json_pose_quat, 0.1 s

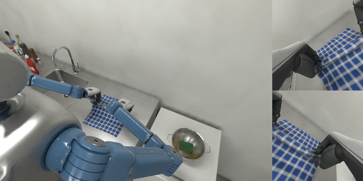R 603 -47 137, 4 1 -100, 100 2 4, 0, tips 21 50 176, 34 70 178, 6 71 177, -15 61 79, -31 59 72. L 595 203 134, 3 0 -100, -100 -2 -3, 0, tips 20 -52 176, 34 -72 177, 8 -73 179, -14 -61 79, -31 -59 72. Camera -10 -437 1149, 63 29 -72, 45 -89 3
{"right": {"position": [0.603, -0.047, 0.137], "rotation": [0.011, 0.699, 0.715, 0.018], "gripper": 0.000, "thumb": [0.021, 0.050, 0.176], "index": [0.034, 0.070, 0.178], "middle": [0.006, 0.071, 0.177], "ring": [-0.015, 0.061, 0.079], "little": [-0.031, 0.059, 0.072]}, "left": {"position": [0.595, 0.203, 0.134], "rotation": [0.009, -0.716, 0.698, -0.012], "gripper": 0.000, "thumb": [0.020, -0.052, 0.176], "index": [0.034, -0.072, 0.177], "middle": [0.008, -0.073, 0.179], "ring": [-0.014, -0.061, 0.079], "little": [-0.031, -0.059, 0.072]}}

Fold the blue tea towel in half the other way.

{"right": {"position": [0.602, -0.047, 0.163], "rotation": [0.009, 0.705, 0.709, 0.013], "thumb": [0.025, 0.084, 0.163], "index": [0.028, 0.053, 0.170], "middle": [0.007, 0.057, 0.169], "little": [-0.030, 0.059, 0.073]}, "left": {"position": [0.599, 0.203, 0.159], "rotation": [0.009, -0.710, 0.705, -0.008], "thumb": [0.025, -0.086, 0.163], "index": [0.029, -0.060, 0.172], "middle": [0.007, -0.056, 0.169], "ring": [-0.014, -0.062, 0.079], "little": [-0.030, -0.059, 0.072]}}
